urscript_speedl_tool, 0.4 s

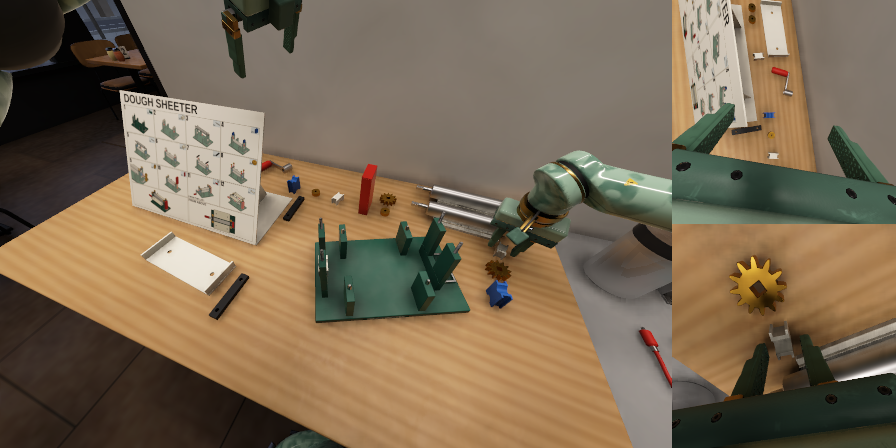R 397 421 325, 10 99 13, -80 1 61, 38. L -132 89 516, -28 85 44, 64 -18 75, 110. Base. Head 5 47. Camera 444, 0 73 69, 100 0 0

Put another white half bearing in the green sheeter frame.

speedl(in_tool([0.000, -0.001, -0.001, 0.00, 0.00, 0.00]), a=5) # right
rq_move(223) # right
speedl(in_tool([0.000, 0.000, 0.000, 0.00, 0.00, 0.00]), a=5) # left
rq_move(0) # left
set_base([0.000, 0.000, 0.000])
set_head([0.00, 0.00])
